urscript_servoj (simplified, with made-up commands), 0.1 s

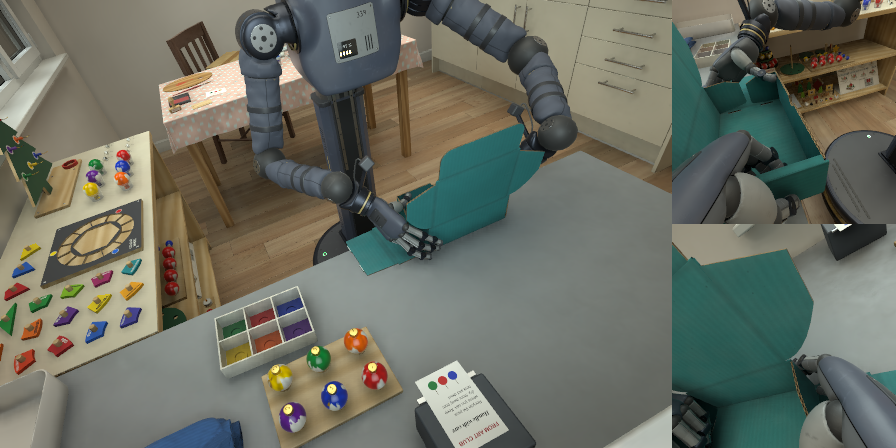R joints 3 15 -18 104 46 -51 53, 494 -31 812, 0 91 -42, 94 -14 -30, 96, tips 6 -32 110, 23 116 119, 4 118 123, -13 131 104, -23 100 104. L joints 48 36 -63 74 103 -83 -51, 446 152 789, -47 1 -88, -4 100 4, 6, tips 16 -36 124, 21 -56 123, 4 -58 124, -12 -58 121, -28 -59 109. Torso joints 688. Base. Camera 1078 -374 1410, -74 17 -65, 36 92 -17
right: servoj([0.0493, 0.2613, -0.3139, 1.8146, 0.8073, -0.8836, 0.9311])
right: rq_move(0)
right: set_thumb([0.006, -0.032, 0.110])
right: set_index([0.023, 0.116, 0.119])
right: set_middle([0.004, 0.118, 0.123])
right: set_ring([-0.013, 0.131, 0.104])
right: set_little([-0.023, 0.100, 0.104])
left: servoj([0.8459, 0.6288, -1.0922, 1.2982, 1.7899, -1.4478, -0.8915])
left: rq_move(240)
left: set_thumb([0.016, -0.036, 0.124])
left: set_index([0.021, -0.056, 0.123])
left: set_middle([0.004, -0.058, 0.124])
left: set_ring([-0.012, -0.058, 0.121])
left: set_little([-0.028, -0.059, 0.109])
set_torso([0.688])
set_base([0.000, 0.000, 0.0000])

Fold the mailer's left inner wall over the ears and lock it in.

right: servoj([0.0424, 0.2598, -0.3164, 1.8044, 0.8138, -0.8680, 0.9164])
right: set_thumb([0.001, -0.032, 0.109])
right: set_index([0.022, 0.114, 0.120])
right: set_ring([-0.012, 0.131, 0.104])
right: set_little([-0.024, 0.101, 0.103])
left: servoj([0.8392, 0.6357, -1.0874, 1.3086, 1.7877, -1.4349, -0.8779])
left: rq_move(255)
left: set_thumb([0.018, -0.057, 0.116])
left: set_index([0.021, -0.049, 0.121])
left: set_middle([0.004, -0.055, 0.123])
left: set_ring([-0.012, -0.056, 0.120])
set_torso([0.687])
set_base([0.000, 0.000, -0.0003])
